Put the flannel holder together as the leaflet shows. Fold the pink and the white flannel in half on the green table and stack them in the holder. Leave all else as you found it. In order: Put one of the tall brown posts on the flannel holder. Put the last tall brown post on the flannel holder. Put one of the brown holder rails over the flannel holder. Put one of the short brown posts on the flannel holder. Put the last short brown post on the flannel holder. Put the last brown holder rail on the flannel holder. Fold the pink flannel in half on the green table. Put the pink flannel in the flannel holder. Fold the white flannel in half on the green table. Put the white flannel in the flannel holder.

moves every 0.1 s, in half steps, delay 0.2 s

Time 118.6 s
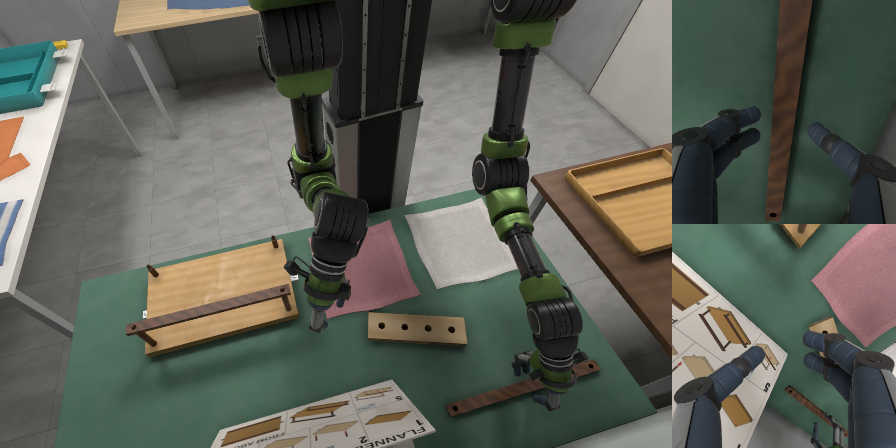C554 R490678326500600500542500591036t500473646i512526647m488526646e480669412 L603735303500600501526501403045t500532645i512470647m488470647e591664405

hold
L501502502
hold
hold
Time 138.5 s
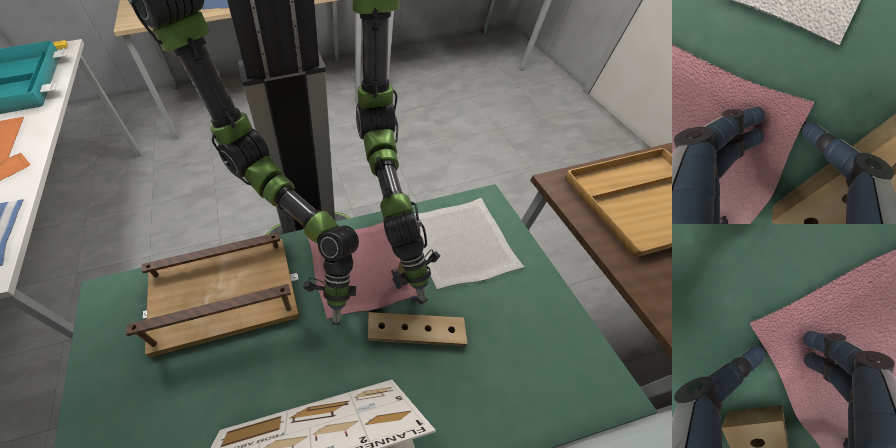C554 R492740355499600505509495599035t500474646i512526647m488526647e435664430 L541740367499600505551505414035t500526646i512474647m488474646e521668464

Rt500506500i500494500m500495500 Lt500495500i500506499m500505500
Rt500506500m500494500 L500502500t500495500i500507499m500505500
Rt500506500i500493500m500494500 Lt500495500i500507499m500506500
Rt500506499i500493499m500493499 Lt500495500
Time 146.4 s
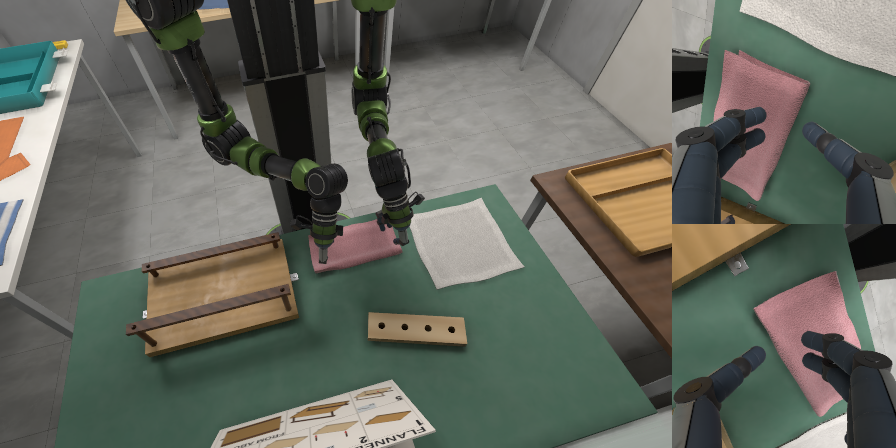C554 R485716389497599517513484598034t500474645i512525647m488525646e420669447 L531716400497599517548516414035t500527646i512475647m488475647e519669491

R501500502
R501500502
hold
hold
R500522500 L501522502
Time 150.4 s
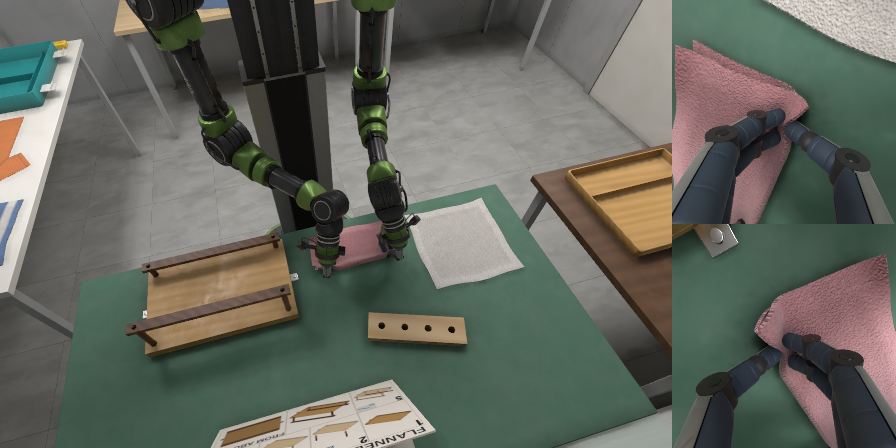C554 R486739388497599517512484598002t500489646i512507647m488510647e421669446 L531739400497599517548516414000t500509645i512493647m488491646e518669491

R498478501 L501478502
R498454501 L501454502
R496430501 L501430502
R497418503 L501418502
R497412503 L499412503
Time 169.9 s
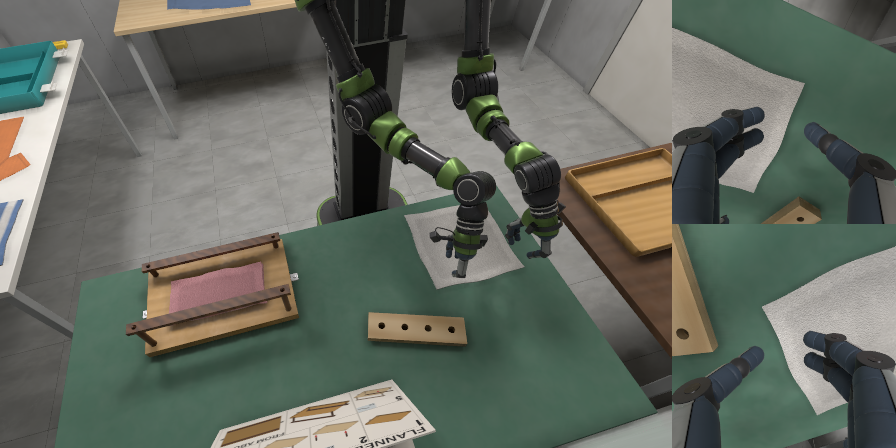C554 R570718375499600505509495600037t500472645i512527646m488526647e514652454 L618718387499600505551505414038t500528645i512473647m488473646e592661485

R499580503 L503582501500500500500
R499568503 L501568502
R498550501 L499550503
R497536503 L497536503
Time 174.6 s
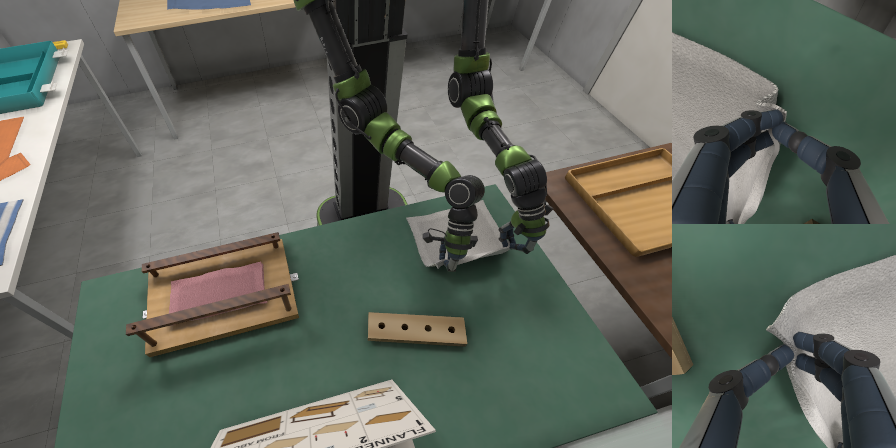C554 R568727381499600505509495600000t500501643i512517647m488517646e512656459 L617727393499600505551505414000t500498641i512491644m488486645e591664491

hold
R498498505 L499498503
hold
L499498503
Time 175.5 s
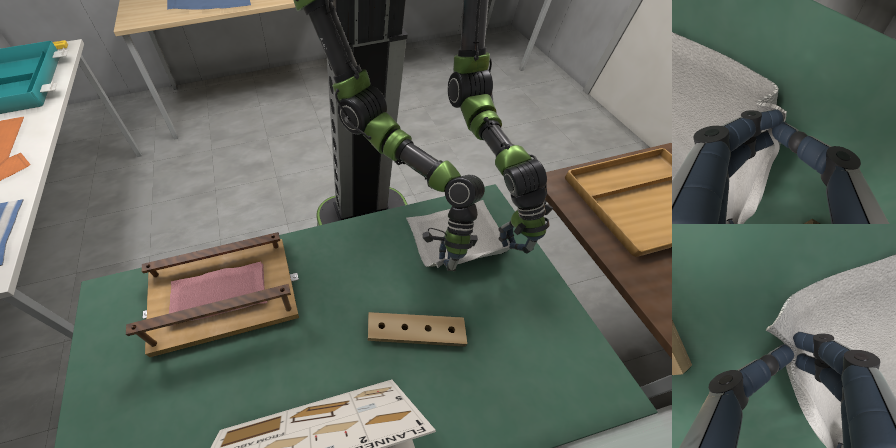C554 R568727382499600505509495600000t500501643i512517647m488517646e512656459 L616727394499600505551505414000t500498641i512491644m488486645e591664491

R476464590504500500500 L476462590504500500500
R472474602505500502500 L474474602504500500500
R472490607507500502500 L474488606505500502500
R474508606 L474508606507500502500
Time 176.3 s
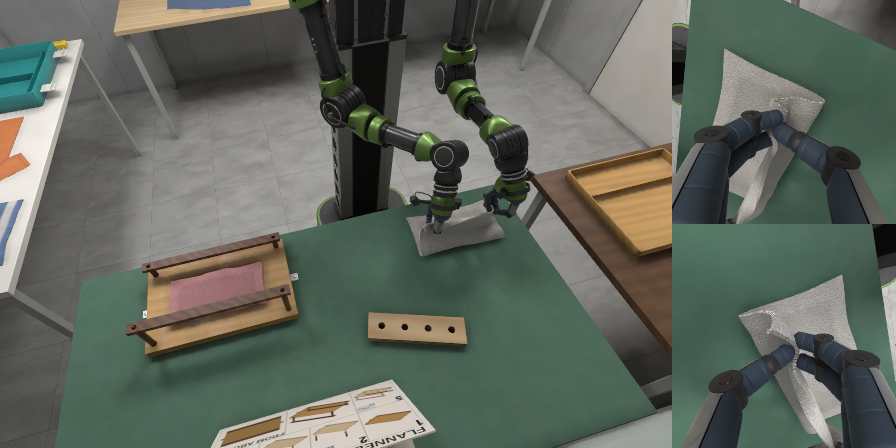C554 R561722411498600509509491599000t500501643i512517647m488517646e498666478 L610722422498600510551509414000t500498641i512491644m488486645e586670517

R486548554504500500500 L486548554504500500500
R487550545504500500500 L487548545504500500500
R491544538 L489544538503500501500
R494528524 L492528524
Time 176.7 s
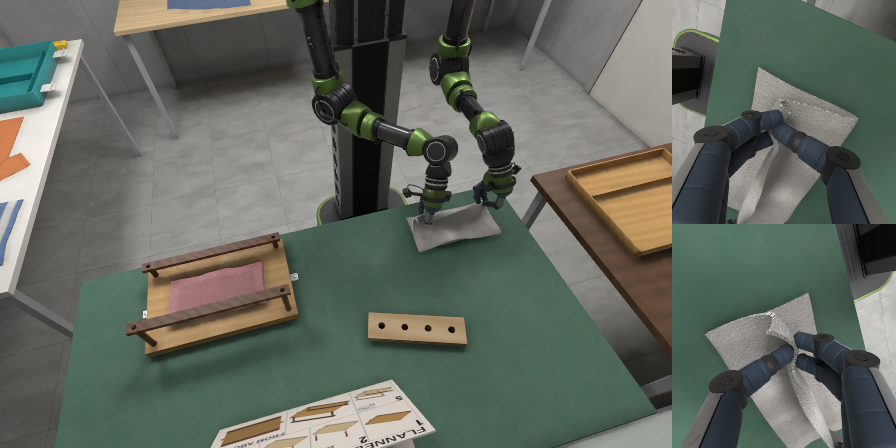C554 R559730423497599512509489599000t500501643i512517647m488517646e492668484 L607730435498599512551512415000t500498641i512491644m488486645e584670528

R496514512 L497514514
R498504505
hold
hold
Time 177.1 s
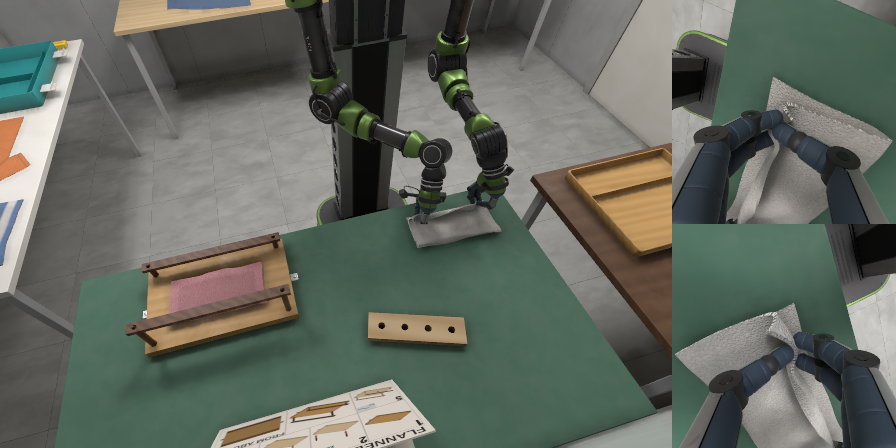C554 R558736428497599513509487599000t500501643i512517647m488517646e490669486 L606735440497599513551513415000t500498641i512491644m488486645e583669532

hold
hold
L500498500
hold
L500500500
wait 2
L498498501
hold
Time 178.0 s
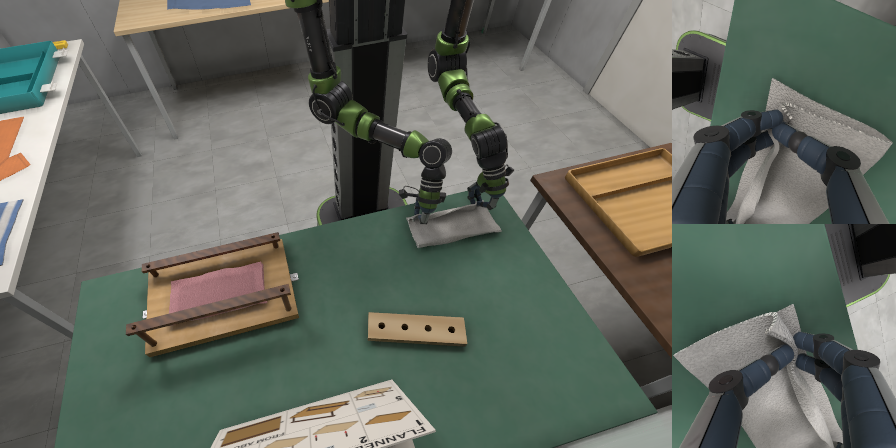C554 R558736428497599513509487599000t500501643i512517647m488517646e490669486 L606736440497599513551513415000t500498641i512491644m488486645e583669532

R498500501t500508495i500488496m500492497 Lt500496498i500503499m500508498
Rt500494500i500496498m500498499 L499498503t500509502i500496501m500501500
R497500503t500479502i500505500m500505501 L498500505t500523504i500487502m500492501
R498498507t500474502i500509500m500508501 L497500508t500524504i500485503m500489502
R496498517t500476502i500511501 L495500515t500523503m500488501
R494498528t500488500i500506500 L494498528t500512501i500493501m500494501
R489500538t500496500 L490498540
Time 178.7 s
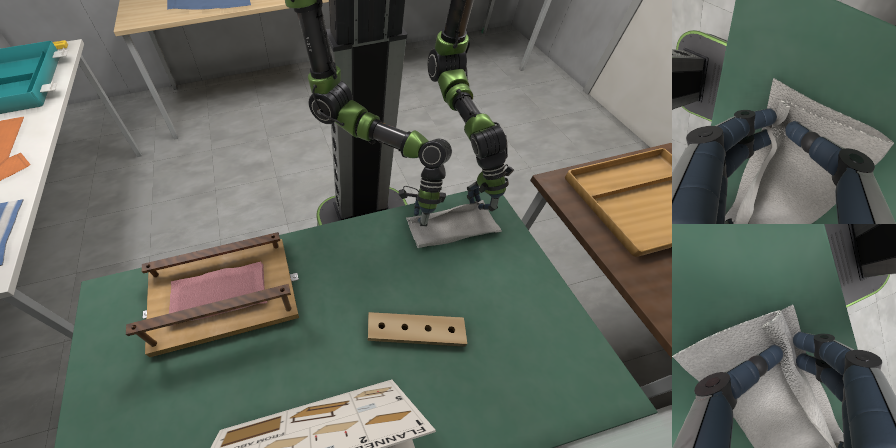C554 R557736428497599513509487599017t500485645i512519646m488520646e490669487 L606736440497599513551513415017t500515645i512482646m488481646e583669532

R487500545 L488498547t500501500
R486496548 L488496547
R488490547 L488492547
R488476547 L488478547
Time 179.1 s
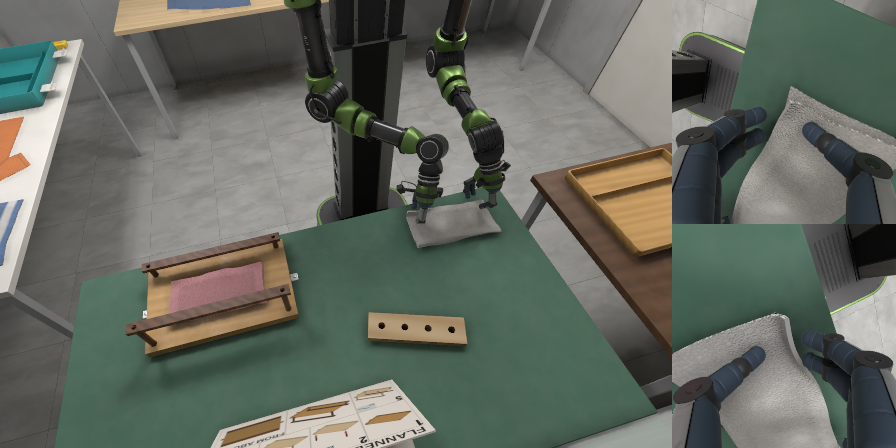C554 R556736434497599513509487599034t500473645i512525646m488525647e487669489 L605736446497599513551513415035t500527646i512475647m488475647e582668538

R489454545 L488456543
R495434521502502499500 L493432520
R504416481 L503416484503502501500
R514420435504504500500 L512418436504502500500
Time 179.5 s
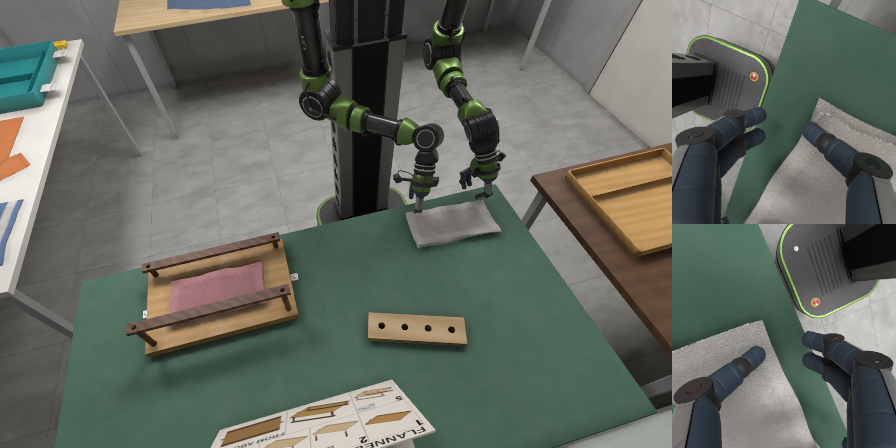C554 R554732442497599513509487599034t500473645i512525646m488525647e482670493 L603732454497599513551513415035t500526646i512475647m488475647e581667546

R524438395 L520436394504504500500
R531462368505504502500 L521460370504504500500
R533480361 L520480362504504500500
R529488378503502501500 L517490376
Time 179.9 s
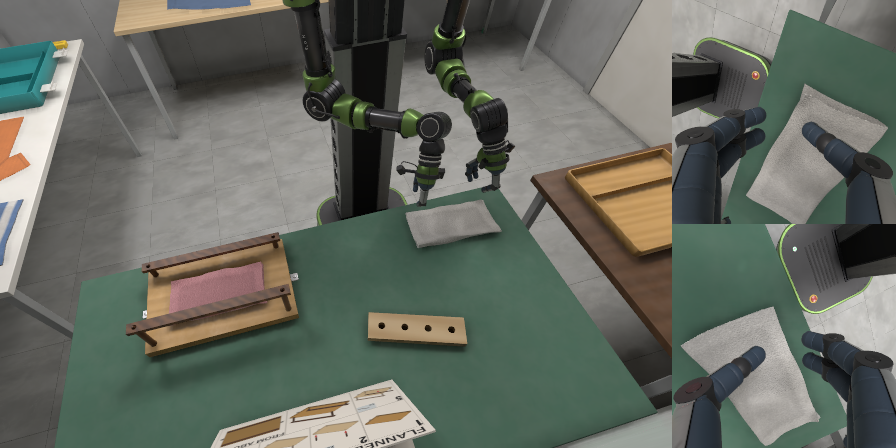C554 R556719434498599515511486598034t500473645i512525646m488525647e487669489 L604719446497599515550514415035t500526646i512475647m488475647e582669537

R520492407500502500500 L513492405503502501500
R512494442 L508494441500502500500
R505496473 L502494471
hold
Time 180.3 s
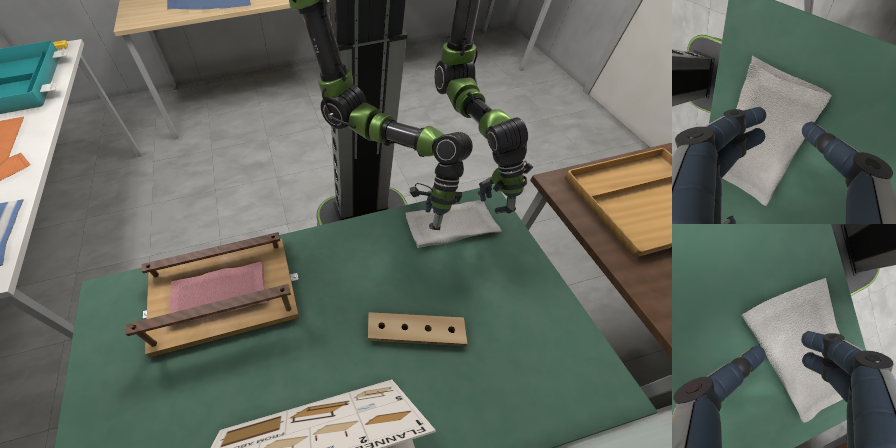C554 R562717412497598518512483598034t500473645i512525646m488525647e500665476 L608717423497598518548517414035t500526646i512475647m488475647e586669514

hold
hold
R500522500 L501522497
R502548499 L505548492
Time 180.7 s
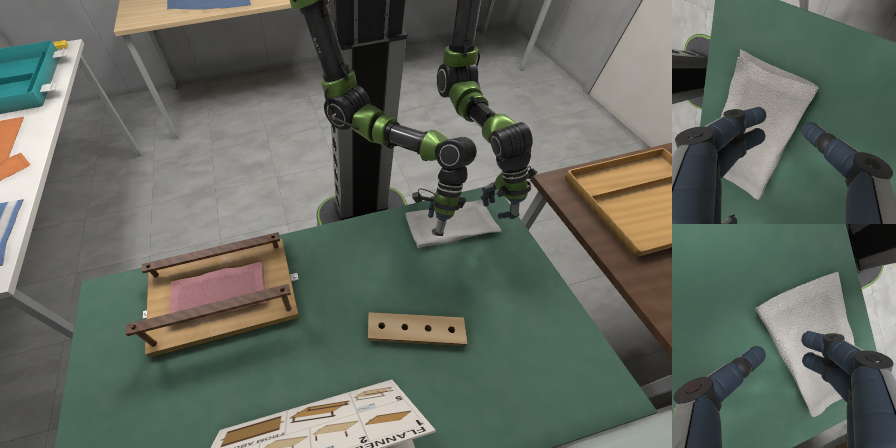C554 R562716408497599517513484598034t500473645i512525646m488525647e502664473 L608716420497598517548517414035t500526646i512475647m488475647e587669510

R502574499500502500500 L507574489
R502586499 L508586486
R501582502 L505582490
R501568502 L502568495
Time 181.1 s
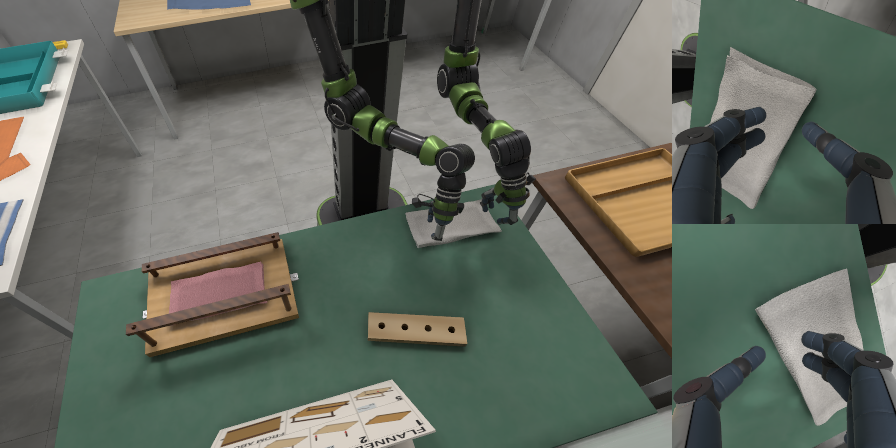C554 R563723408497599517513484598034t500473645i512525646m488525647e502664473 L609723418497598517548517414035t500526646i512475647m488475647e587669509

R501550502 L500552500
R499536503 L499538503
R498522501 L499522503
hold
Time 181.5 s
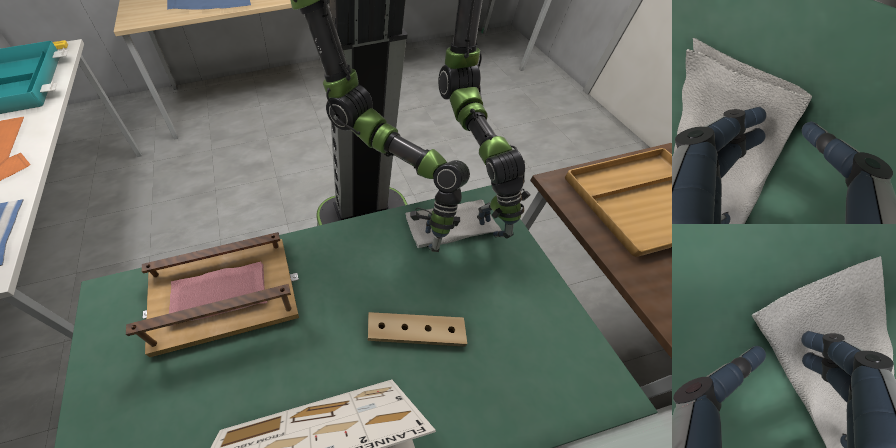C554 R563736408497598517514483598034t500473645i512525646m488525647e504663472 L609736417497598518548517414035t500526646i512475647m488475647e587668507

R498502501
hold
Lm500500499
Rt500503500i500496500m500496500 Lt500496500i500504500m500505500
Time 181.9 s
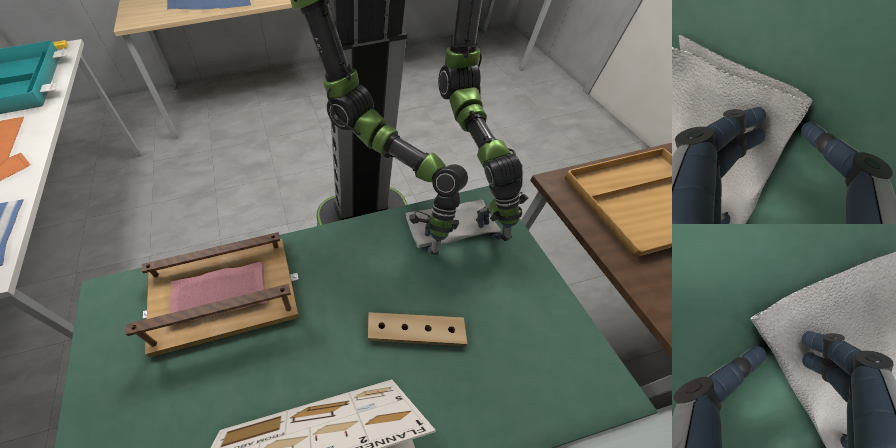C554 R563739408497599517514484598034t500474645i512525646m488525647e504663472 L610739417497599517548516414034t500526646i512475647m488475647e588668507

Rt500504500m500495500 Lt500495500i500505500m500506500
Ri500496500 Lt500495500i500505500m500505500
Rt500504500i500496500m500495500 Lt500495500i500505500m500506500
Rt500504500i500496500m500495500 Lt500495500i500505500m500507499
Rt500504500i500496500m500494500 L498500501500502500500t500495500i500505500
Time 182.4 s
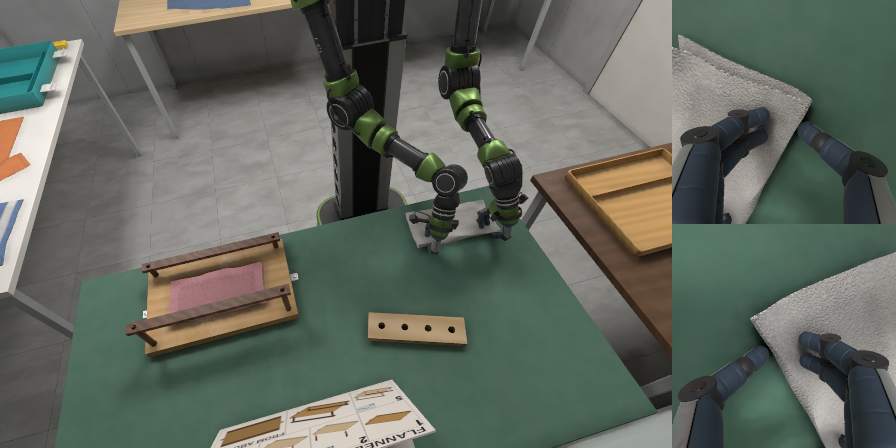C554 R563739408497599517514484598028t500477645i512522646m488522647e504663472 L610739417497599517548516414026t500522646i512479647m488477647e588668507

Rt500504500i500495500m500494499 Lt500495500i500506500m500507499
Rt500504500i500495500m500494499 Lt500495500i500506500m500507499
Rt500504500i500495500m500494499 Lt500495500i500506499m500507499
Rt500504500i500495500m500494500 Lt500495500i500507499m500507499
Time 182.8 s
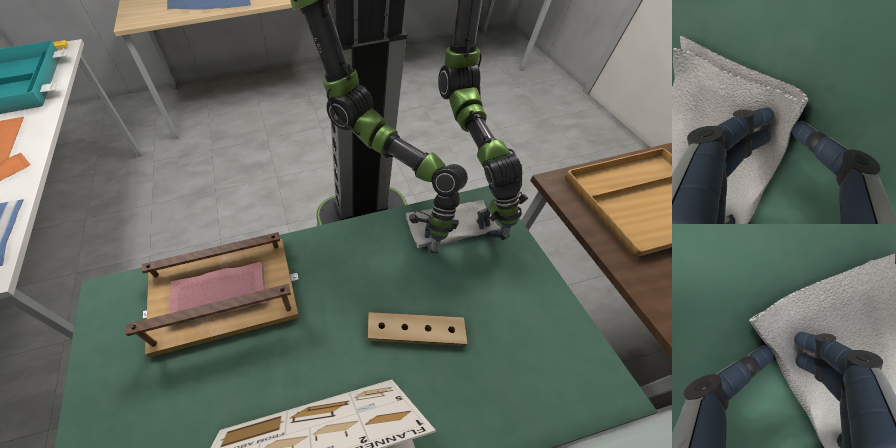C554 R563739408497599517513484598019t500482645i512518647m488518647e504663472 L609739417497598517547517413017t500516646i512483647m488481647e588668507

Rt500504500i500495500 Lt500495500i500507499m500502499
Rt500504500i500495500m500494500 Lt500495500i500507499m500502499
Rt500504500i500494499m500493499 Lt500494500i500506500
Rt500504500i500494499m500493499 Lt500494499i500506499
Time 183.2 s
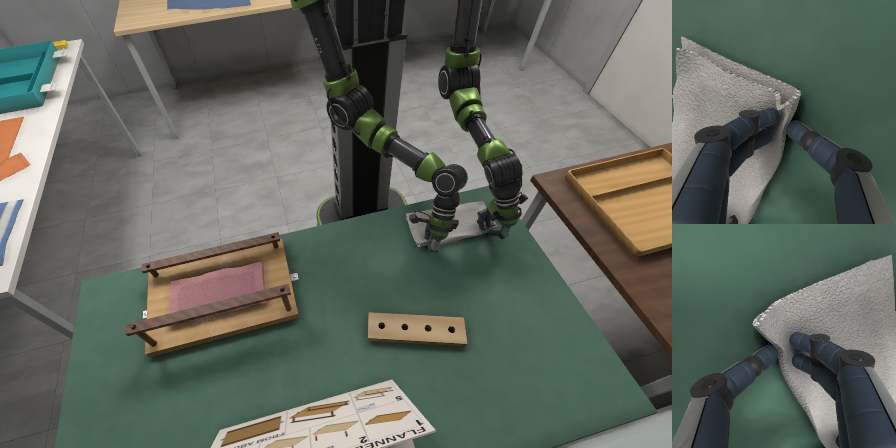C554 R563739408497599517513484598011t500486645i512513647m488514647e504663472 L609739417497598517547517413009t500511646i512488647m488482648e587668507

Rt500505500i500494500m500492499 Lt500494499i500507499
Rt500505500i500495500m500497499 Lt500493499i500504498
Rt500506500i500494500 Lt500493497i500508497m500506498
Rt500501499i500492499 Lt500487493i500513494m500512496
Rt500503499i500496498m500495498 Lt500483490i500518492m500515494
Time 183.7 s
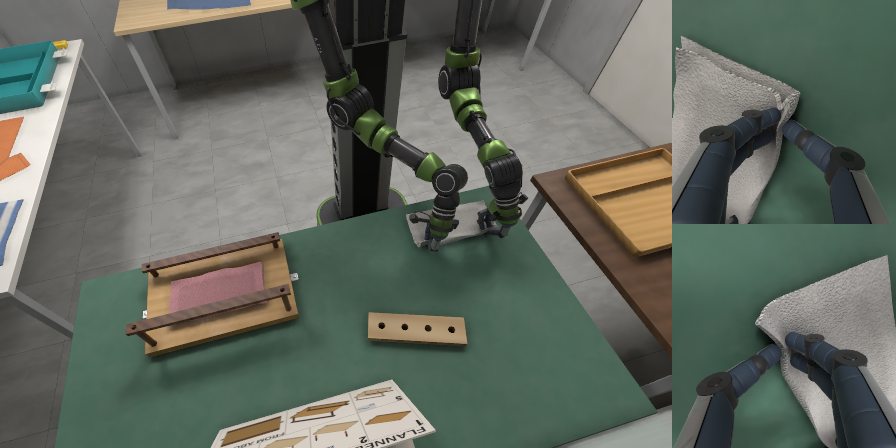C554 R563739408497599517513484598005t500489646i512510648m488513649e504663472 L609739417497598517547517413004t500507646i512488648m488482647e588668507

Rt500509496i500491496m500490497
Rt500516493i500487493m500486494 Li500517493m500511496
Rt500519490i500483492m500483493 L501500502
hold
Rt500518491
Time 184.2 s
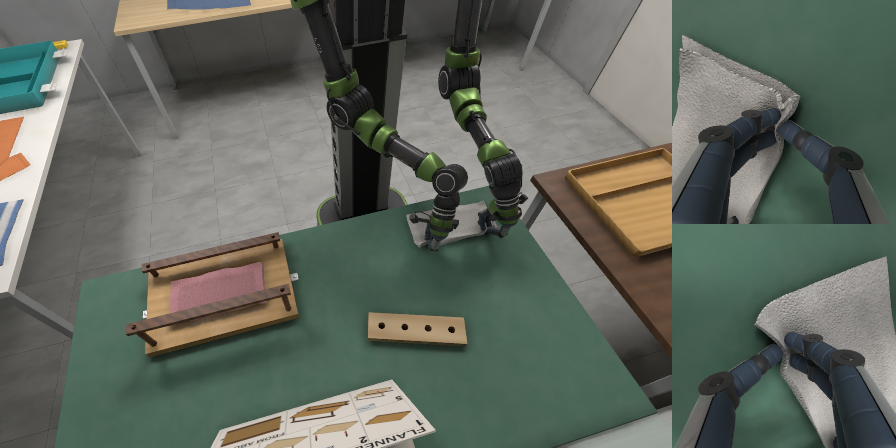C554 R563739408497599517513484598002t500491646i512509648m488511647e504663472 L609739417497598517547516413000t500504645i512489648m488487646e588668507

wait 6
R498478501 L501478502
R498454501 L501452502
R498430501 L499428503t500485492
R498416501 L498416505
R498410501 L498410505
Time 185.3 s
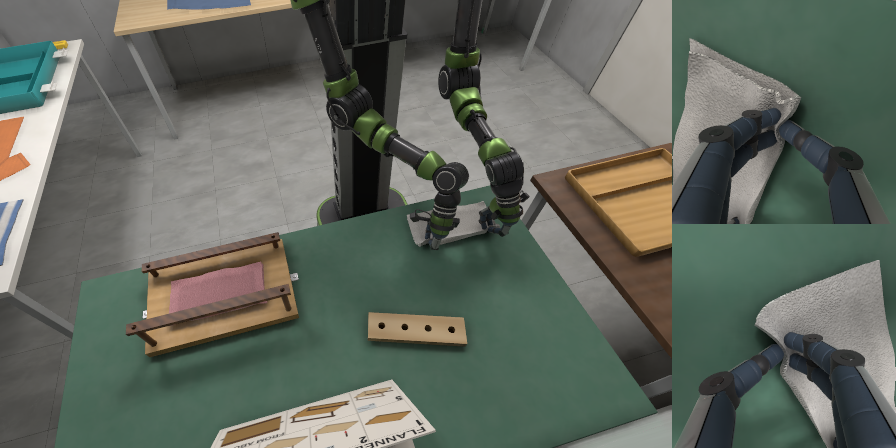C554 R563736407497599517513484598002t500491646i512509648m488511647e503663472 L610736417497598517547516413000t500504645i512489648m488487645e587668507

R496410501 L498410505
R494410502 L495410504
R489412504 L489410506
R480412510 L481412512500498500500
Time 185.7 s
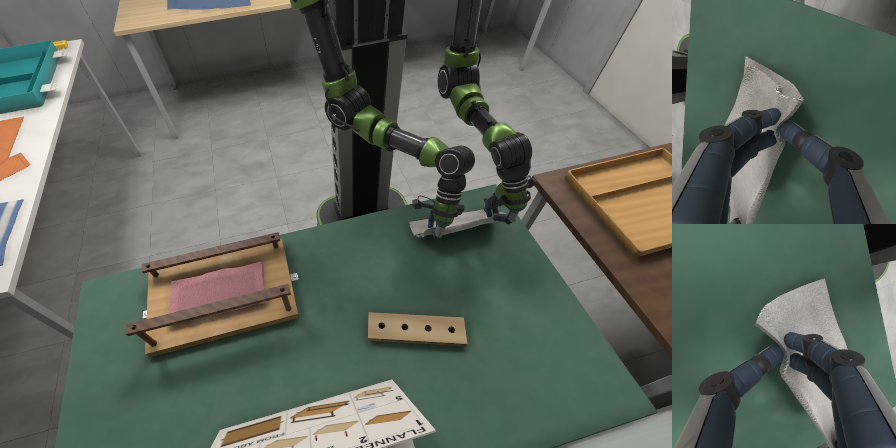C554 R563721407497599516513484598002t500491646i512509648m488511647e502664473 L610721417497599517547516413000t500504645i512489648m488487645e587669508

R464414518498498501500 L467414521
R437416532496496500500 L437416537496496500500
R408420545493492498500 L408418552493494498500
R384424555493492498500 L385422563493492498500
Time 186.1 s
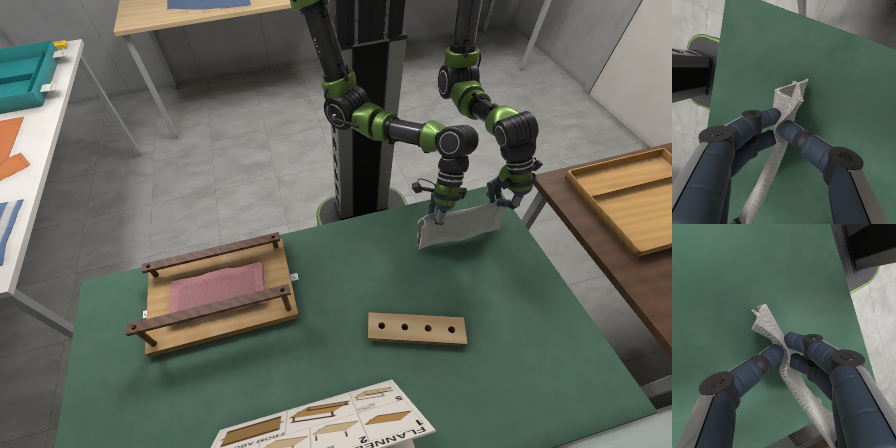C554 R560705408497599516513484598002t500491646i512509648m488511647e501664474 L607705419497599516548516413000t500504645i512489648m488487645e587669508

R373428559493494498500 L375426564493492498500
R372434557494494500500 L376432562493494498500
R382440551 L385440556496494500500
R406452540496496501500 L406454546498496501500
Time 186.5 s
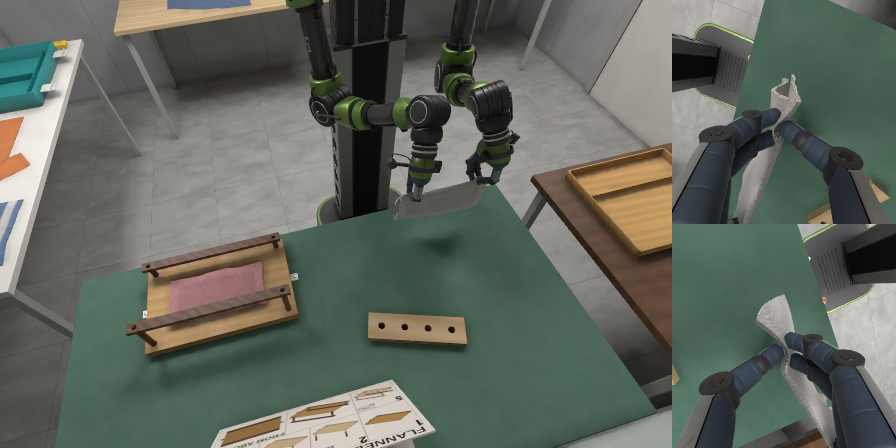C554 R542692417498599512509489599002t500491646i512508648m488511647e489668484 L589691428498599512551511415000t500504645i512489647m488487645e584669516

R432466530 L432466534498496501500
R460480517498498501500 L460482519
hold
L497498503
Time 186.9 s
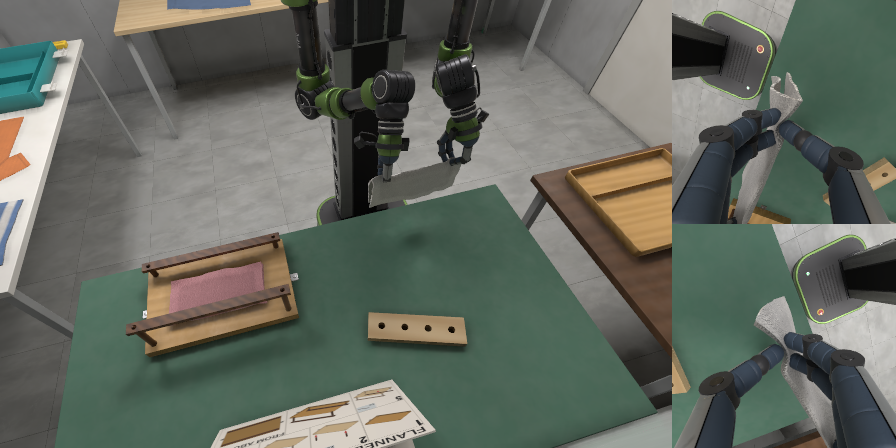C554 R525683425498600509506491599001t500491646i512508648m488511647e479670494 L572683437498600509554508416000t500504645i512489647m488487646e583670518

hold
hold
hold
hold
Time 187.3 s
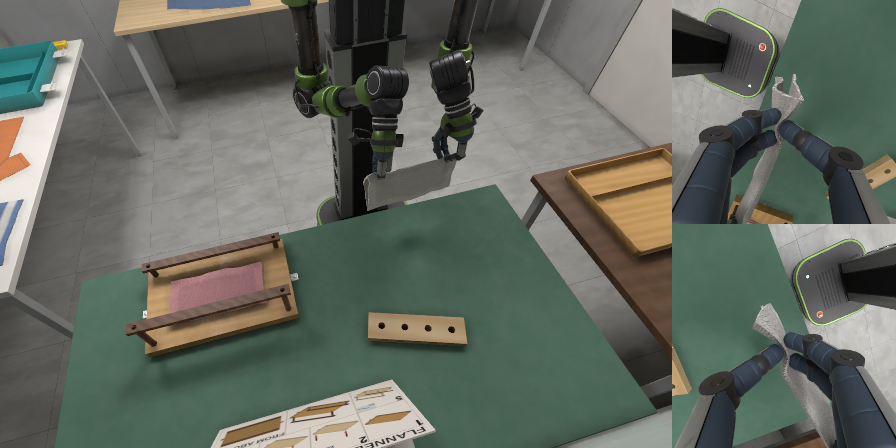C554 R523682425498600509506492599001t500491646i512508648m488511647e478670495 L569681438498600508554508416000t500504645i512489647m488487646e583670518

hold
hold
hold
hold
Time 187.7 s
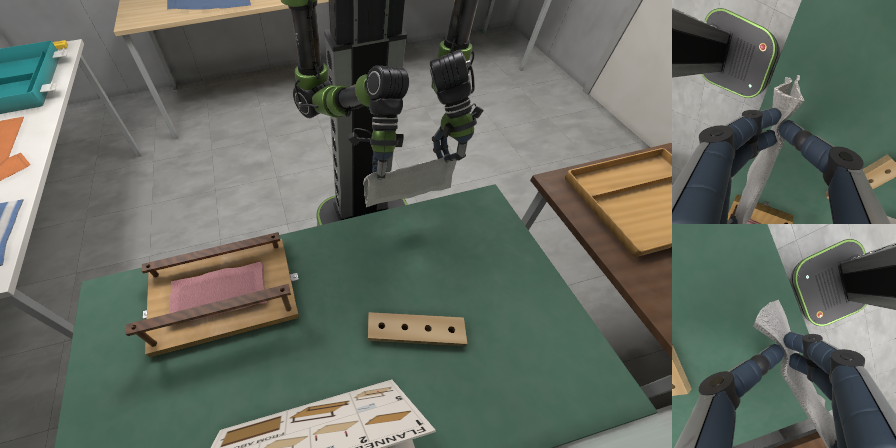C554 R523682426498600509506492599001t500491646i512508648m488511647e478670495 L569681438498600509554508416000t500504645i512489647m488487646e583670518

hold
hold
hold
hold
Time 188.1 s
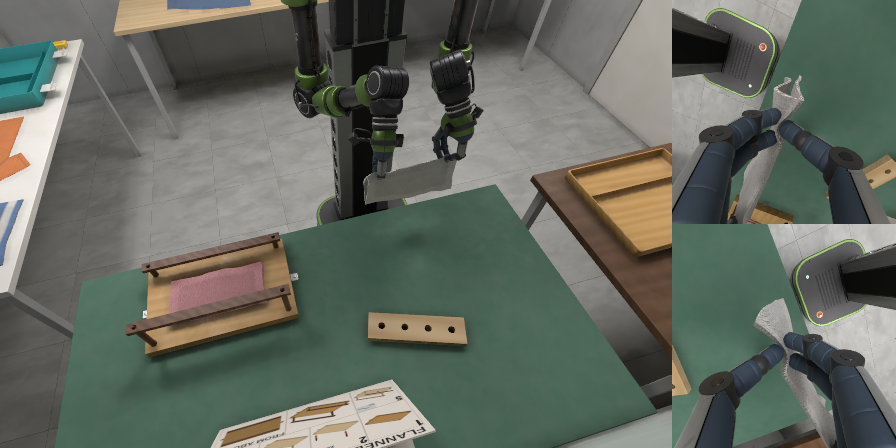C554 R523682426498600509506492599001t500491646i512508648m488511647e478670495 L569681438498600509554508416000t500504645i512489647m488487646e583670518

hold
hold
hold
hold
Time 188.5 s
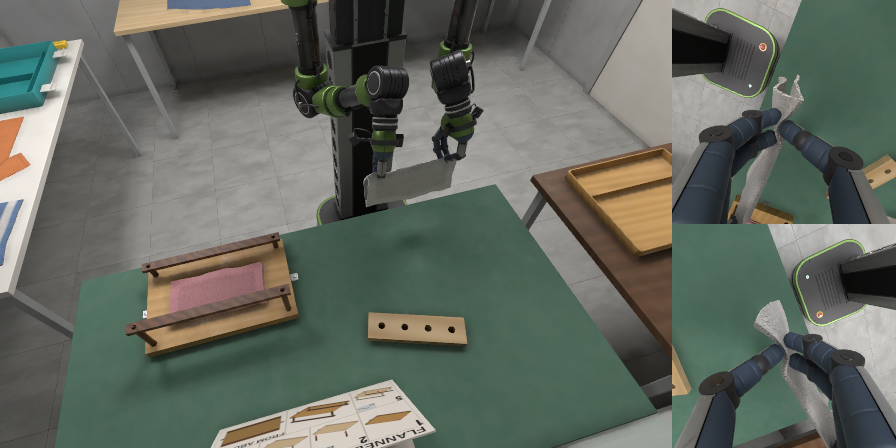C554 R523682426498600509506492599001t500491646i512508648m488511647e478670495 L569681438498600509554508416000t500504645i512489647m488487646e583670518

hold
hold
B500497500
B501492500
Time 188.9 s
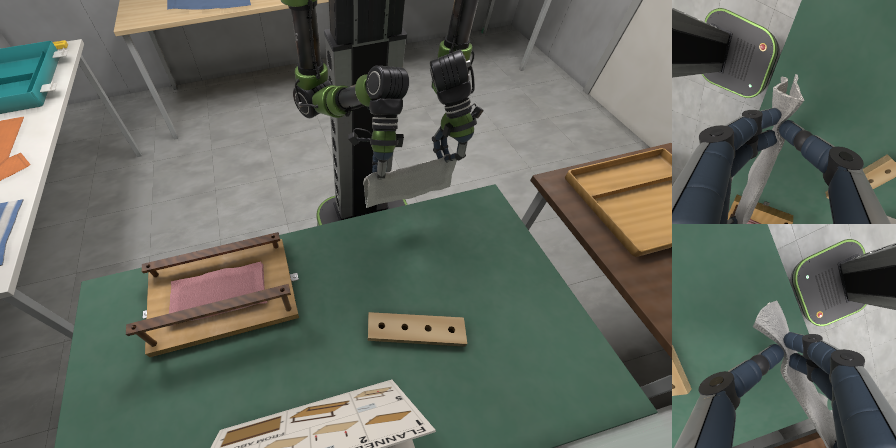C554 R523682426498600509506492599001t500491646i512508648m488511647e478670495 L569681438498600509554508416000t500504645i512489647m488487646e583670518

B501485500
B502478500
B503471500
B503464500
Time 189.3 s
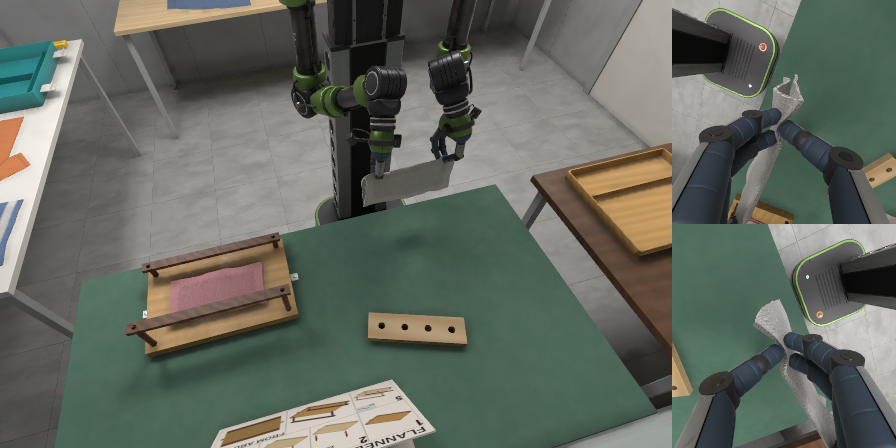C554 R520681425498600508506492599001t500491646i512508648m488511647e475670494 L567681437497600508554508416000t500504645i512489647m488487646e580670517

B503458500
B504454500
L498500501 B505449500
B505445500
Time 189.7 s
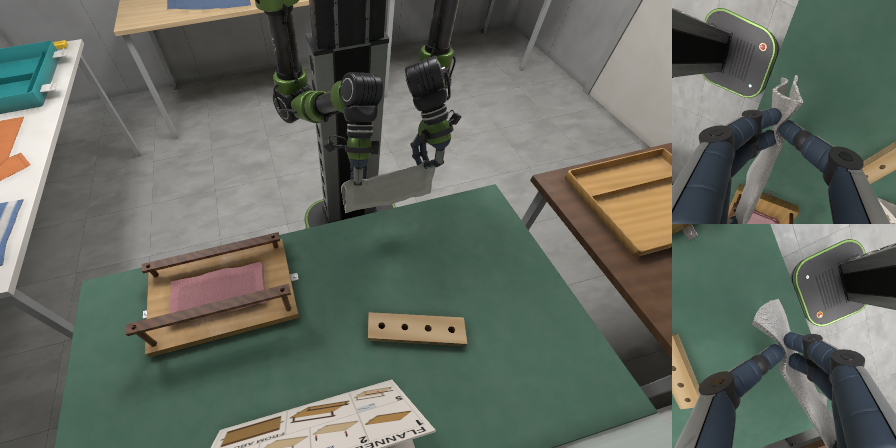C554 R505682419498600509506492599001t500491646i512508648m488511647e460670489 L552681432498600509554508416000t500504645i512489647m488487646e565670512

B505441500
B505438500
B505435500
B506433500
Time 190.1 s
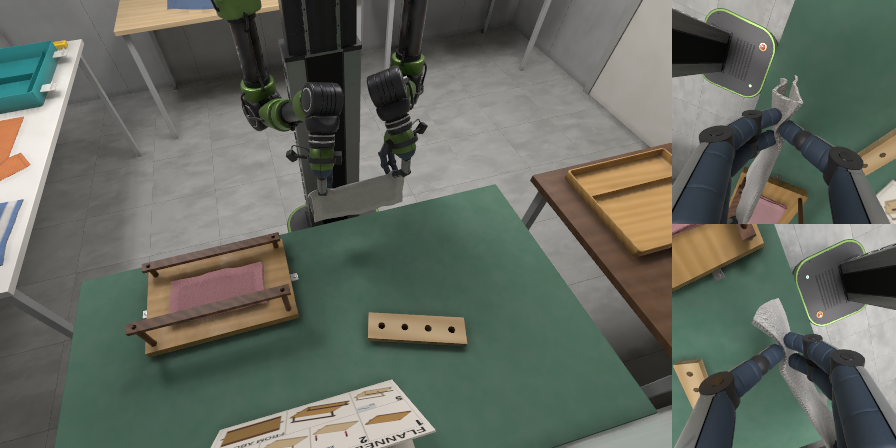C554 R483682411498600509506492599001t500491646i512508648m488511647e437670480 L529681424498600509554508416000t500504645i512489647m488487646e543670503

B506432500
B506432500
B506432500
B506433500
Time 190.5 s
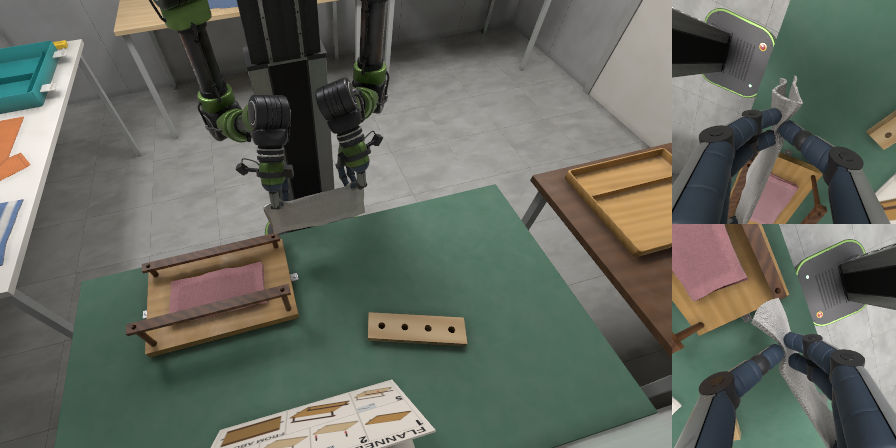C554 R454682401498600509506492599001t500491646i512508648m488511647e409670470 L501681414498600508554508416000t500504645i512489647m488487646e515670494

B505435500
B505437500
B505440500
B505444500
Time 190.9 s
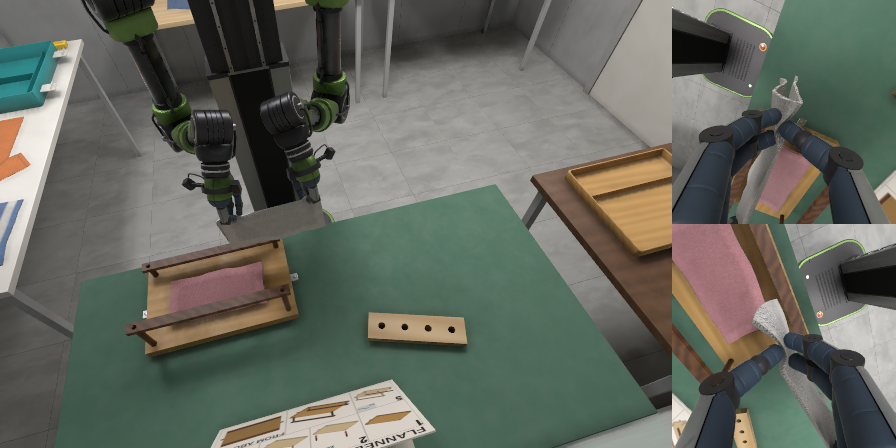C554 R426682391498600509506491599001t500491646i512508648m488511647e381670460 L473681403498600509554508416000t500504645i512489647m488487646e487670484

B504449500
B504453500
B504458500
B503464500
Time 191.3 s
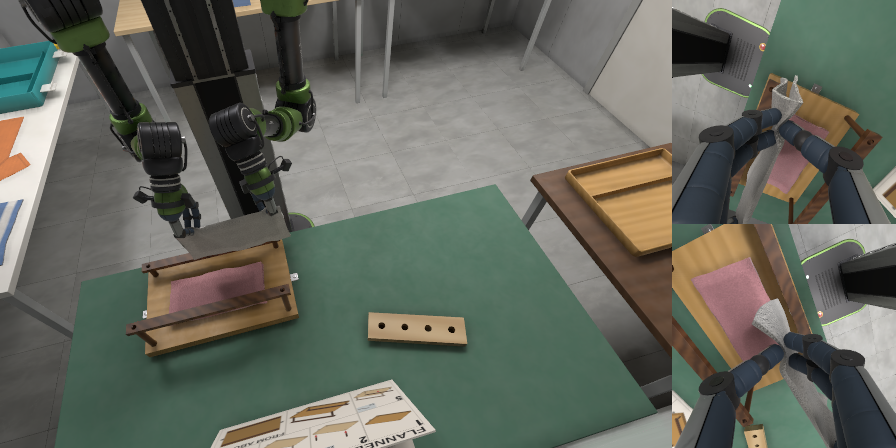C554 R402682383498600509506491599001t500491646i512508648m488511647e358670452 L448681395498600509554508416000t500504645i512489647m488487646e463670475

B502471500
B502477500
B502484500
B501491500
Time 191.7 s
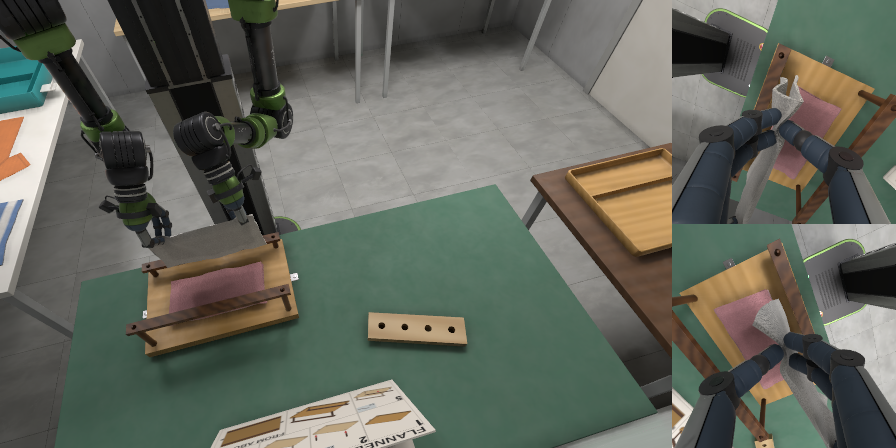C554 R386682377498600509506491599001t500491646i512508648m488511647e342670446 L433681389498600509554508416000t500504645i512489647m488487646e447670470

hold
hold
hold
hold
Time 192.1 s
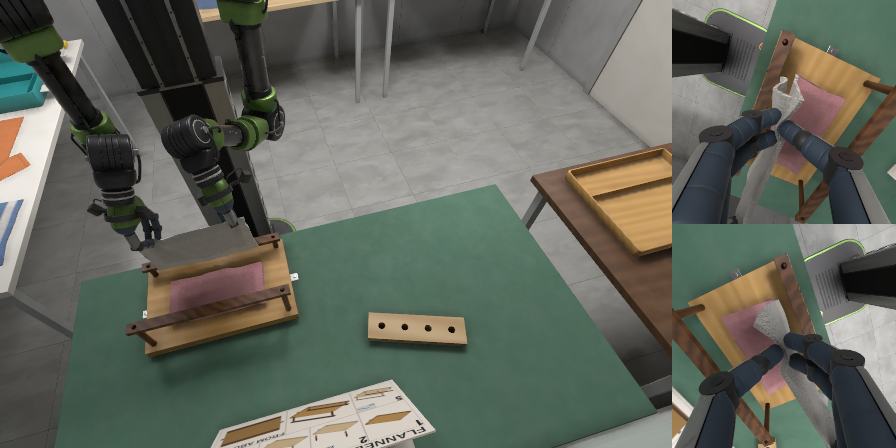C554 R382682375498600509506491599001t500491646i512508648m488511647e338670445 L429681388498600509554508416000t500504645i512489647m488487646e443670468

hold
hold
hold
hold
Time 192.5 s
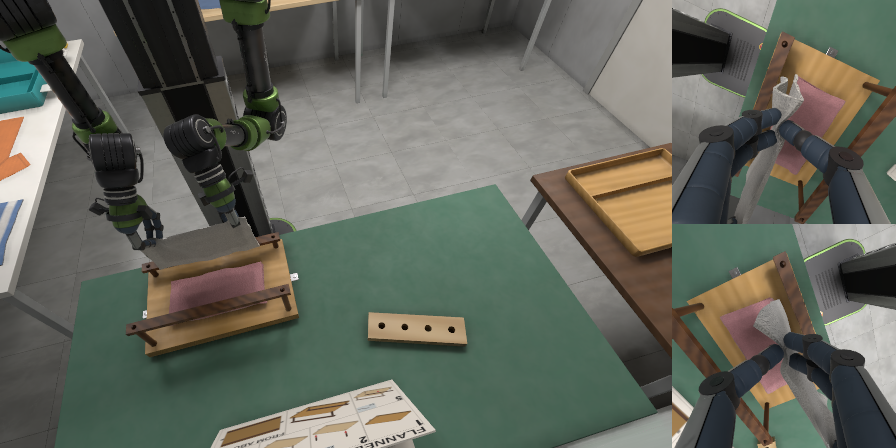C554 R383682376498600509506492599001t500491646i512508648m488511647e338670445 L429682388498600509554508416000t500504645i512489647m488487646e443670468

hold
hold
hold
hold
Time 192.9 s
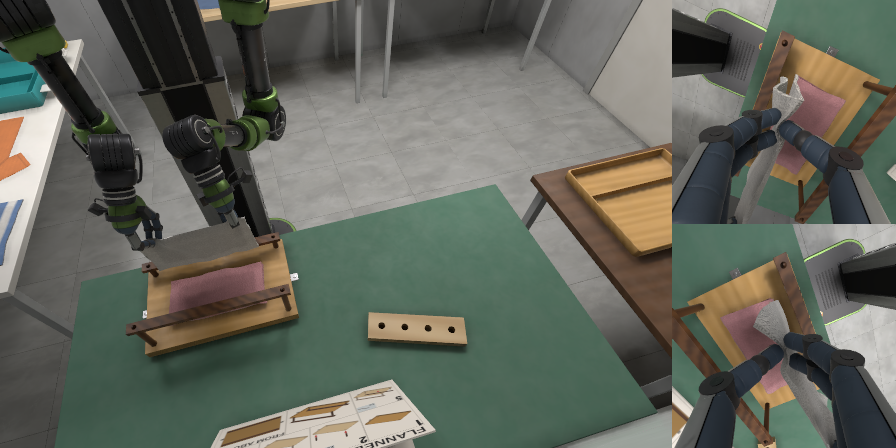C554 R383682376498600509506492599001t500491646i512508648m488511647e338670445 L429682388498600509554508416000t500504645i512489647m488487646e443670468

hold
R498520505 L500520504
R498544507 L499542509
R496564512 L500564511
R497572514498500501500 L499572515497500499500
